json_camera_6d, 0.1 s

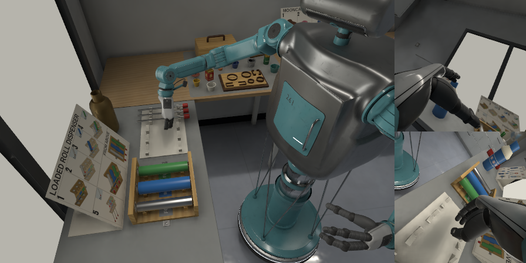R -132 -39 1136, -16 53 83, 11 85 -52, 19, tips 16 30 124, 21 64 125, 4 65 125. L 322 213 614, -86 -29 43, 50 -26 83, 96, tips 15 12 123, 21 -106 124, 4 -106 125. Base. Camera 1660, -4 -70 -71
{"right": {"position": [-0.132, -0.039, 1.136], "rotation": [0.981, -0.006, 0.194, 0.108, 0.849, -0.518], "gripper": 0.019, "thumb": [0.016, 0.030, 0.124], "index": [0.021, 0.064, 0.125], "middle": [0.004, 0.065, 0.125]}, "left": {"position": [0.322, 0.213, 0.614], "rotation": [0.129, -0.923, -0.363, 0.498, -0.256, 0.828], "gripper": 0.096, "thumb": [0.015, 0.012, 0.123], "index": [0.021, -0.106, 0.124], "middle": [0.004, -0.106, 0.125]}, "base": [0.000, 0.000, 0.000]}

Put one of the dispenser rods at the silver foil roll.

{"right": {"position": [-0.130, -0.074, 1.177], "rotation": [0.990, -0.072, 0.118, 0.118, 0.884, -0.452], "gripper": 0.011, "thumb": [0.016, 0.037, 0.122], "index": [0.021, 0.059, 0.124], "middle": [0.004, 0.062, 0.124]}, "left": {"position": [0.322, 0.213, 0.614], "rotation": [0.129, -0.923, -0.363, 0.498, -0.256, 0.829], "gripper": 0.096, "thumb": [0.015, 0.012, 0.123], "index": [0.021, -0.106, 0.124], "middle": [0.004, -0.106, 0.125]}, "base": [0.000, 0.000, 0.000]}
